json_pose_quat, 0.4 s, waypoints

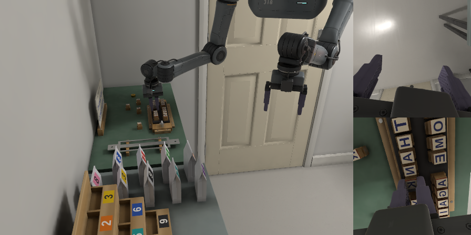R 248 -553 59, -6 2 -100, -42 90 5, 17. L 564 30 290, 0 0 -100, 0 -100 0, 94. Base. Camera 1543 -14 773, -83 -27 -48, -30 95 -2
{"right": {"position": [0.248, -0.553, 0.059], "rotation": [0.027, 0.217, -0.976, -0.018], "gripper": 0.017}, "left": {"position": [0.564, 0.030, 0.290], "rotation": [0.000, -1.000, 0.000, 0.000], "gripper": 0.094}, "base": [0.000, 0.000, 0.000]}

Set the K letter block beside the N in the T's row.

{"right": {"position": [0.245, -0.553, 0.057], "rotation": [-0.002, 0.218, -0.976, 0.001], "gripper": 0.009}, "left": {"position": [0.565, 0.029, 0.291]}}
